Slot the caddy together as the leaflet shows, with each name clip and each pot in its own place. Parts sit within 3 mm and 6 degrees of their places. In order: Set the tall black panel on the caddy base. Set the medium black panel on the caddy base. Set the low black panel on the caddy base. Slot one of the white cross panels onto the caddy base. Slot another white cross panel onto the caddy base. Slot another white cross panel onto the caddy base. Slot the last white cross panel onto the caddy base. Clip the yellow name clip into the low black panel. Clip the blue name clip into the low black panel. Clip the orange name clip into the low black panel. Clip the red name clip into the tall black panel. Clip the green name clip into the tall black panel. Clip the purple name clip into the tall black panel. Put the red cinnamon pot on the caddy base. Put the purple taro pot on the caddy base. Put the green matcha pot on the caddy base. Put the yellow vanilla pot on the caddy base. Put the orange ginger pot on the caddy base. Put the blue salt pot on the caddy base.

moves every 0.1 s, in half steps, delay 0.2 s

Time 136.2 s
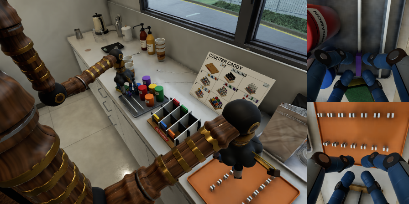C540 R560646333520597515404516523025t500477679i522500678m500522678r477500678e454611285 L443683494509599505479507403031t500526679i525500679m500475679r474500679e379610403

hold
hold
Lt500495500i495500500m500505500r505500500
hold
Lt500495500i494500500m500505500r506500500
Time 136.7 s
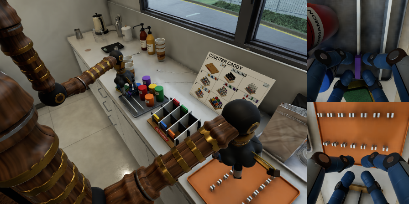C540 R559646333520597515404516523025t500477679i522500678m500522678r477500678e454611285 L443684494509599505479507403031t500526679i525500679m500475679r474500679e379610403

Lt500495500i494500500m500505500r506500500
Lt500495500i494500500m500505500r506500500
Lt500500499i499500499m500506500r501500499
Lt500498498i495500497m500504498r505499497
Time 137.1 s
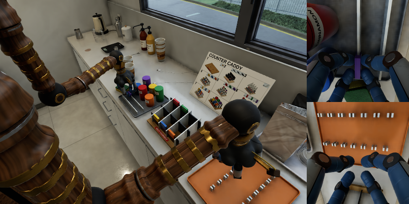C540 R559646333520597515404516523025t500477679i522500678m500522678r477500678e454611285 L443684494509599505479507403021t500520679i520500680m500480679r480500680e379610403

Lt500496497i494501496m499505496r506499496
L499488496m499503497
L499470496t500496499i495501498r505499498e496500504
L500446497t500497499e500500503
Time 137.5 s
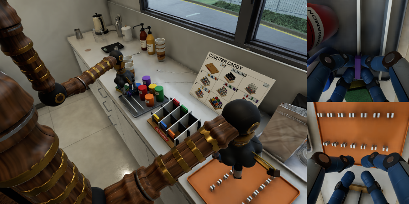C540 R559646333520597515404516523025t500477679i522500678m500522678r477500678e454611285 L443684494509599505479507403017t500519679i518499679m501482679r482501679e379610403

L502424496i495502498
L512416484
L534420463
L552432447
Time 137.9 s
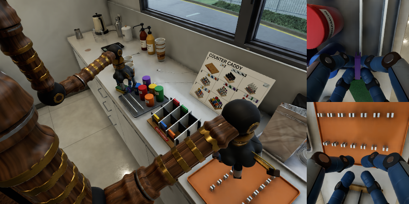C540 R559646333520597515404516523025t500477679i522500678m500522678r477500678e454611285 L443673494509599506479508403017t500519679i518499679m501482679r482501679e379610404

L565446438
L572460431
L575470428i496503498m498503498r504498498
L575476428
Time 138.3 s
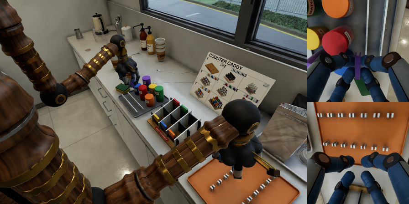C540 R559646333520597515404516523025t500477679i522500678m500522678r477500678e454611285 L456657483509599506479508403017t500519679i518499679m501482679r482501679e384610401

L577480430
L578484428
L577488427e561496460
L577490427e563492456
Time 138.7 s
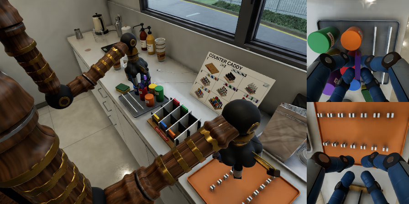C540 R559646333520597515404516523025t500477679i522500678m500522678r477500678e454611285 L474652467509599506479508403017t500519679i518499679m501482678r482501679e393610396

L578492425
L578494431
L577496430
L577498430m497503499r504498498
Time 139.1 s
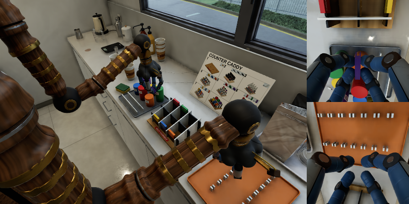C540 R560646333520597515404516523025t500477679i522500678m500522678r477500678e454610285 L489651454509599506479507403017t500519679i518499679m501482678r482501679e403609389

L577500430e560480453
L577502430
L577502430
L575504431
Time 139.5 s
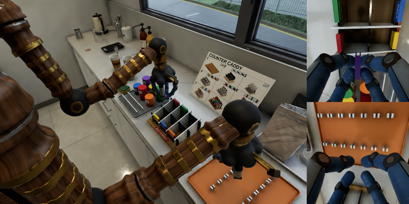C540 R560646333520597515404516523025t500477679i522500678m500522678r477500678e454610284 L507651438509599505479507402017t500519679i518499679m501482679r482501679e416605380

L577508430
L572512434
L565512440
L552514453
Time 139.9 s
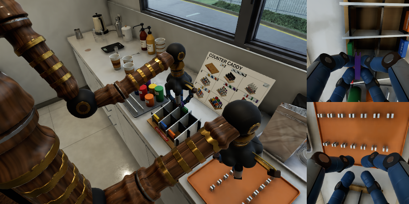C540 R560646333520597515404516523025t500477679i522500678m500522678r477500678e454610284 L525652423508600506479507403017t500519679i518499679m501482679r482501679e428600372

L533516467e526484484
L515512484e515490489
L502504496
hold
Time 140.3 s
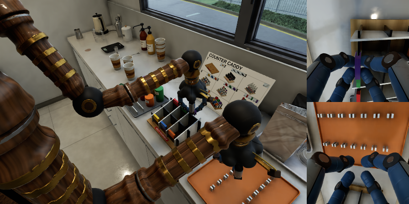C540 R560646333520597515404516523025t500477679i522500678m500522678r477500678e454611284 L538656412508600506479507403017t500519679i518499679m501482679r482501679e436595367

hold
hold
L497500500
hold
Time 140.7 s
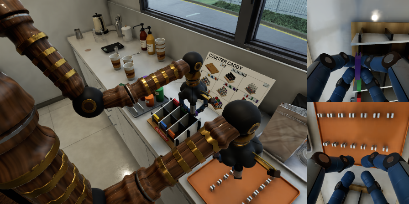C540 R560646333520597515404516523025t500477679i522500678m500522678r477500678e454610284 L538657411509599506479507403017t500519679i518499679m501482679r482501679e436595366

L497500503
hold
hold
hold
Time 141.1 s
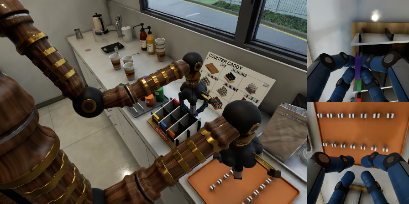C540 R560646333520597516404516523025t500477679i522500678m500522678r477500678e454610284 L538657412509599506479507403017t500519679i518499679m501482679r482501679e436595367

L496508501496500504500r503497498
L497518503491500508500i497502499m498502499r502498499
L497518503t500498499
L497516500497500503500i498502499
L496518501m498501499
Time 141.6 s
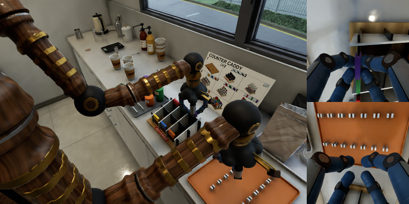C540 R560646333520597516404516523025t500477679i522500678m500522678r477500678e454610284 L538659412506600502479504402017t500519679i518499679m501482679r482501679e438594367

L496516501
L497514500t500499499
L497510500
Lr502499499
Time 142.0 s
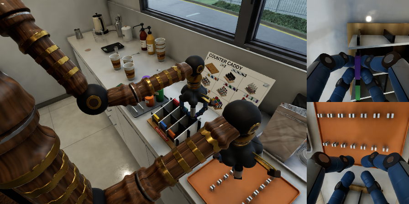C540 R560646333520597515404516523025t500477679i522500678m500522678r477500678e454610284 L538663412504600501479502402018t500519679i518499679m501481679r482501679e439593368

hold
Lm499501500
hold
Lt500499500i499501500r501499500
Lm499500500
Lt500501500i501500500m500499500r499500500
Lt500502500
Lt500503500i502500500m500498500r497500500
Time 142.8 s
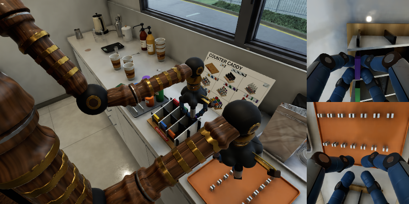C540 R560646333520597515404516523025t500477679i522500678m500522678r477500678e454610284 L538665412505600501479502402019t500519679i519499679m501481679r481501679e439594368

Lt500503500i503501500m499497500r497500500
Lt500504500i507501500m499495500r494500500
Li505501500r495499500
hold
Lt500501500
L497496500
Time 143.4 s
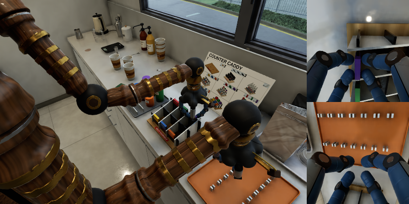C540 R560646333520597515404516523025t500477679i522500678m500522678r477500678e454610284 L538665412504600501479502402028t500524679i524500679m500476679r476501679e439594368

L497484500
L494468503
L481460518500512500500
L465460535500524500500
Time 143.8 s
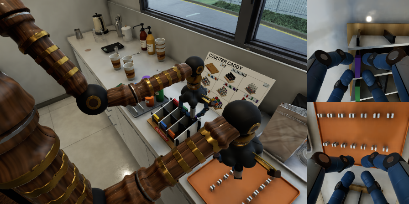C540 R560646333520597515404516523025t500477679i522500678m500522678r477500678e454610284 L538661412505600501479502402030t500525679i525500679m500475679r475500679e439594368

L454468548500530500500
L451478553501534501500
L450486554501534501500e480514526
L450490554500534500500e480514526
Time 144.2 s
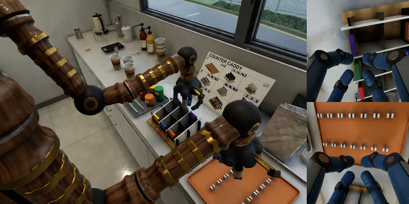C540 R560646333520597516404516523025t500477679i522500678m500522678r477500678e454610284 L530655419505600501461503408030t500525679i525500679m500475679r475500679e435597371

L450490552501536501500
L450490552500534503500
L450492552500534503500
L451496550501532501500
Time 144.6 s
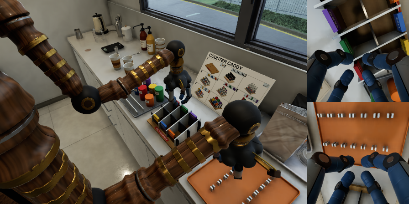C540 R560646333520597515404516523025t500477679i522500678m500522678r477500678e454611284 L520653431505600501437503422030t500525679i525500679m500475679r475500679e429601377

L461496541500526500500
L472496529500518500500
L484498515
L494500503500502500500
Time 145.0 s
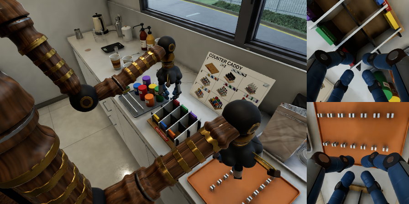C540 R560646333520597515404516523025t500477679i522500678m500522678r477500678e454611284 L511651441504600500422503438030t500525679i525500679m500475679r475500679e423603383

hold
hold
Lt500501500i501500500m500499500r499500500
Lt500512504i516500505m500487504r483500506
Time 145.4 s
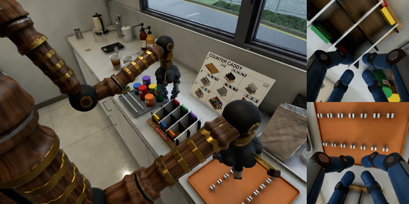C540 R560646333520597515404516523025t500477679i522500678m500522678r477500678e454611284 L510652442504600500420503440030t500525679i525500679m500475679r475500679e422604384

Lt500539508i559500507m500460508r441500508
Lt500561505i587500498m500433504r414500498
Lt500564498i597500477m500430496r405500477
Lt500546493i564500475m500451492
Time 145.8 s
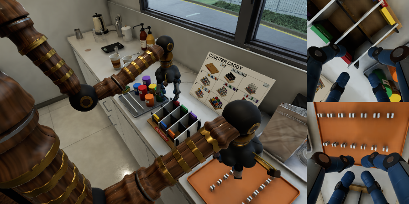C540 R560646333520597515404516523025t500477679i522500678m500522678r477500678e454611284 L510652442504600500420503440103t500562687i575500688m500440687r424500688e422604384

Lt500527493i531500482r469500482
Li515500489r486500489
Li510500492r490500492
hold
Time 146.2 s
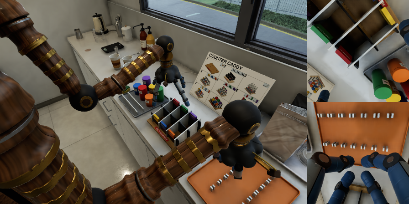C540 R560646333520597515404516523025t500477679i522500678m500522678r477500678e454611284 L510652442504600500420503440195t500609680i637500664m500392680r363500665e422604384

L496498501500502500500t500491500m500502500
L488500511500510500500t500485500m500508500
L479502519500520500500m500511500
L471506527501528501500t500491500m500511500
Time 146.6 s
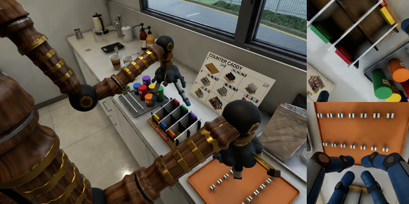C540 R560646333520597515404516523025t500477679i522500678m500522678r477500678e454611284 L510651442504600500419503441194t500606679i644500659m500392679r354500657e422604385

L467506533501532501500t500494500m500511499
L469504534500534500500m500511500
L467504533500534500500t500495500m500511500
L466506531501534501500t500494500m500512500
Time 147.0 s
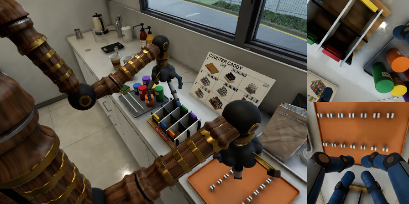C540 R560646333520597515404516523025t500477679i522500678m500522678r477500678e454611284 L504653448503600499408503460166t500593679i644500659m500408679r354500657e420605388

L467506533503534500500t500493500m500511500
L467506533501532499500t500492500m500511500
L466506534500532500500t500492500m500512500
L467506533501534501500t500492500m500512500
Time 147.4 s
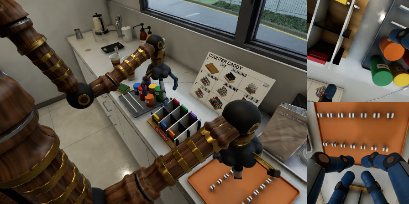C540 R560646333520597515404516523025t500477679i522500678m500522678r477500678e454611284 L497654456503600500401503486145t500586679i644500659m500421679r354500657e416606391

L469506531501534501500t500492500m500512500e500500506
L467506533501534501500t500492500m500512500
L467504533501534501500t500492500m500512500
L467506533501532501500t500491500m500512500
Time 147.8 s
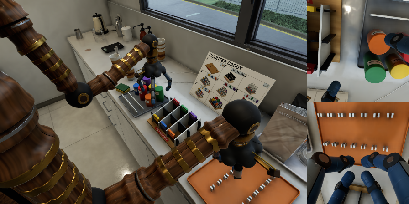C540 R560646333520597515404516523025t500477679i522500678m500522678r477500678e454611284 L490656463502600499401502513121t500576679i644500659m500435679r354500657e414607394

L466506531501532499500t500488500m500512500
L466506531501534499500t500488500m500512500
L467504533501534501500t500488500m500506500
L469504531501532501500t500488500m500505500
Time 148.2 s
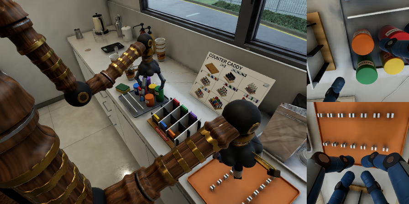C540 R560646333520597515404516523025t500477679i522500678m500522678r477500678e454611284 L483657470502600499408502539094t500563679i644500659m500449679r354500657e411607396

L469506531503532500500t500488500
L467506533503534500500t500499499i501500499m500503499r501500501
L467504533501534501500t500501499m500503499r502500501
L469504531501534501500t500496500i502500498m500501500r501500500
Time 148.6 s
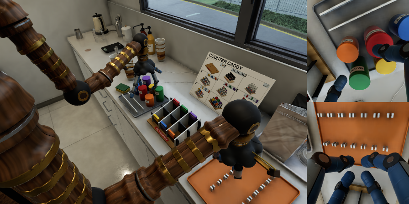C540 R560646333520597515404516523025t500477679i522500678m500522678r477500678e454611284 L476659477501600500421501561073t500548679i644500659m500455679r354500657e410607399

L470506530503532500500t500496500i501500499m500501500r501500500
L472506529501528499500r501500501
L476502522500522500500t500499500i503500497m500499500r498500499
L485500511501512501500i503500497m500501500r499500500
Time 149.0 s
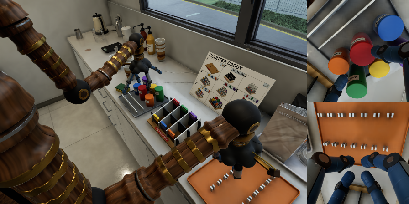C540 R560646333520597515404516523025t500477679i522500678m500522678r477500678e454611284 L470660485500600500440500580069t500546679i643500660m500457679r356500658e409607401

L494500503501504501500i502500498r501500501
Li501500499
Li504500497r499500499
Lt500498500i505500496m500498500
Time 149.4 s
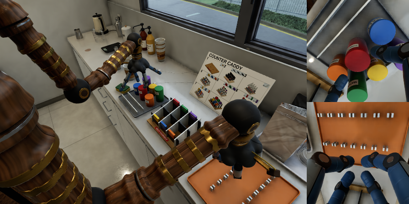C540 R559646333520597515404516523025t500477679i522500678m500522678r477500678e454611284 L467661487500600500447500585068t500545679i642500661m500458679r356500659e409607402

L499498499r498500498
L500498497
L500496497
hold
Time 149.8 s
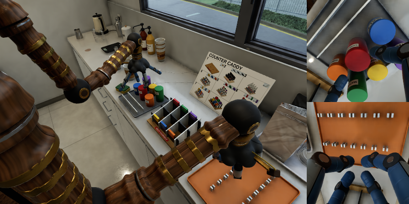C540 R560646333520597515404516523025t500477679i522500678m500522678r477500678e454611284 L467661487500600500446500584068t500544679i645500658m500456679r354500658e409607402

hold
hold
L499502499
L499508499
L499520499
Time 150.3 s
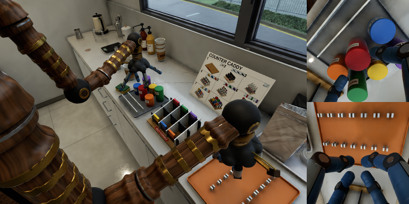C540 R560646333520597515404516523025t500477679i522500678m500522678r477500678e454611284 L468661487500600501446499584068t500543679i645500659m500456679r354500657e409607402

L497530500500498497500
L497530500
L499524499
hold
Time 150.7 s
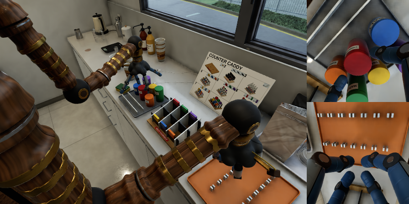C540 R560646333520597515404516523025t500477679i522500678m500522678r477500678e454611284 L468666487501600500446500584068t500543679i645500659m500456679r354500657e408607402

L496502498
hold
hold
L499498499t500498500m500502500
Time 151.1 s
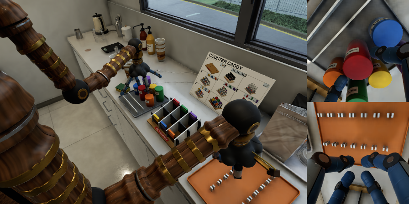C540 R560646333520597515404516523025t500477679i522500678m500522678r477500678e454611285 L468668487501600500446500584068t500543679i645500659m500456679r354500657e407608402

Lt500496500m500505500
Lt500496500
Lt500496500m500505500
Lt500496500m500505500
Lt500496500m500505500
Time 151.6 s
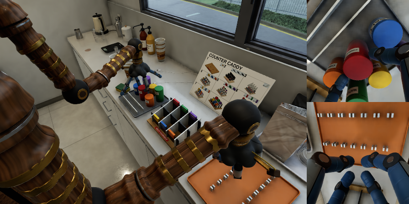C540 R560646333520597515404516523025t500477679i522500678m500522678r477500678e454611285 L468668487501600500446500584061t500540678i645500659m500460679r354500657e407608402

Lt500499500m499500500
Lt500498499i500500499m500504498r502500502
L499496499t500496498i496500503m500507497r507500506
L499478499i494500505r508500506
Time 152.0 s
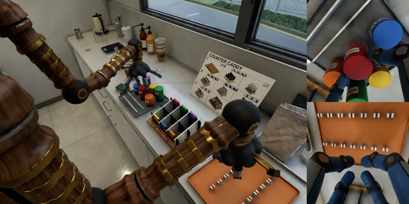C540 R560646333520597515404516523025t500477679i522500678m500522678r477500678e454611285 L468668487501600500446500584056t500537679i645500659m500462679r354500657e407608402

L499456499i495500504r508500506
L499430499i498500502r508500506e527494500
L502414496i499500501r508500505
L518412475r508500505
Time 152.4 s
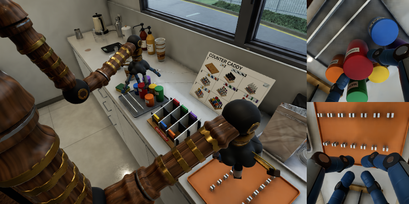C540 R560646333520597515404516523025t500477679i522500678m500522678r477500678e454611285 L468662487501600501446500584054t500537678i635500667m500463679r363500664e407608402

L531422460i499500500r508500505
L531450460
L524476470r505500503
L520486474499502501500
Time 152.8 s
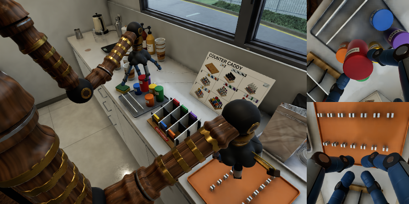C540 R560646333520597515404516523025t500477679i522500678m500522678r477500678e454611285 L473644480501600501446500584054t500537678i631500670m500463679r373500671e413606401

L518486475
L519488477
L519488477e529492479
L524486467e544488459
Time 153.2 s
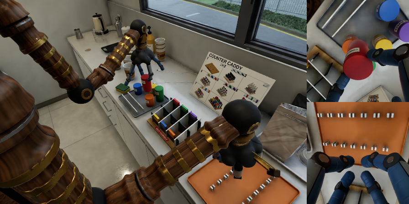C540 R560646333520597515404516523025t500477679i522500678m500522678r477500678e454611284 L478641475500600501446500584054t500537678i628500672m500463679r376500673e414606399

L536486451e546486452
L545486442e544486454
L552486433e540486455
L560486423e539484454
